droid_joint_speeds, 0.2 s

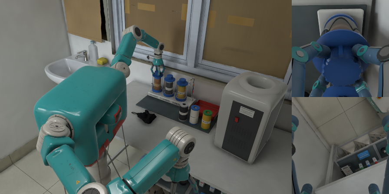R joints 75 52 -49 96 89 -108 -32, 478 -235 321, 0 0 -100, 0 100 0, 126, tips 0 -73 123, 72 0 123, 0 72 123, -72 0 123. L joints 45 120 -106 71 -35 55 57, 110 798 202, 2 0 -100, -49 87 -1, 41, tips 0 29 122, 26 0 122, 0 -25 123, -28 0 123. Torso joints 470. Base. Camera 549 -751 1020, -27 79 -54, 95 33 0

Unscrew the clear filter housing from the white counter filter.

[0.00, 0.00, 0.00, 0.01, 0.00, 0.00, 0.00, 0.00, 0.000, 0.000, 0.000, 0.000, 0.000, 0.000, 0.000, 0.000, 0.000, 0.000, 0.000, 0.000, -0.33, 0.00, 0.23, 0.01, 0.15, -0.04, 2.07, 0.79, 0.000, 0.000, 0.000, 0.000, 0.000, 0.000, 0.000, 0.000, 0.000, 0.000, 0.000, 0.000, 0.000, 0.000, 0.000, 0.00]
